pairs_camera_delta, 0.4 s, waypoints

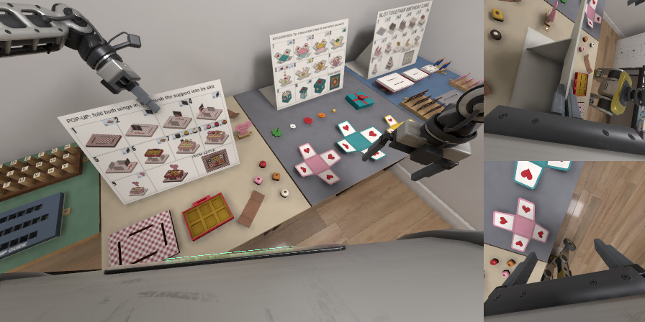R 396 13 429, 0 53 85, 87 42 -27, 110. L -246 -153 456, 57 63 53, 34 41 -85, 3. Base. Head -5 58. Camera 1343, 0 -53 -85

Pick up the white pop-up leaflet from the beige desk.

R: position x=+0 y=+0 z=+0 | L: position x=+1 y=-12 z=-25 rotation rx=+1.0 ry=-0.4 rz=+0.1 grip=-3 | base forward=+0 left=+0 turn_left=+0.0
